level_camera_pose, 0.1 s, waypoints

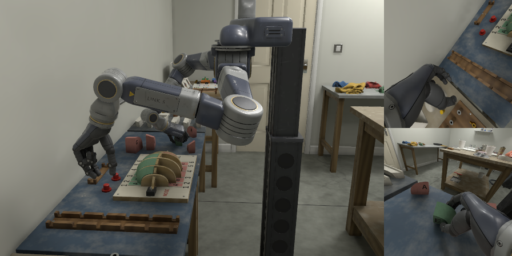R -73 545 1687, 7 86 51, 99 -13 9, 33, tips 15 22 125, 23 71 125, 6 70 125, -10 40 66, -21 39 60. L -230 351 831, 23 97 -10, 88 -26 -41, 40, tips 15 -19 125, 24 -74 126, 6 -74 126, -10 -40 66, -21 -39 60. Base. Camera 553, 0 27 96, 100 1 0
R482636672507586551599487509033t500500500i500500500m500500500r500500500l500500500 L443588458523597490588474459040t500500500i500500500m500500500r500500500l500500500 B500500500

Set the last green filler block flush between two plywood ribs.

R482636672506586551599488510025t500505500i500496500m500495500 L443588458523597490587474459039r500500499l500500499 B500499500
